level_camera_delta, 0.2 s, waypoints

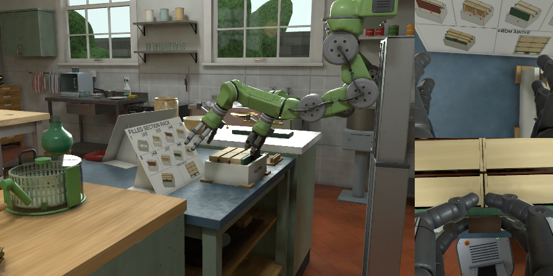R 195 383 1765, -39 90 21, 45 -1 90, 5, tips 18 -13 143, 18 8 141, -18 26 146, -18 -25 146. L -36 316 1612, -52 82 23, 41 0 91, 126, tips 18 71 147, 18 -71 146, -18 -74 146, -18 74 147. Base. Camera 520, 0 18 98, 100 0 0

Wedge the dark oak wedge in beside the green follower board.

R500499500500500500500t500500500i500500500m500481494r500518494 L499500500i500500500m500500500r500501500 B500500500
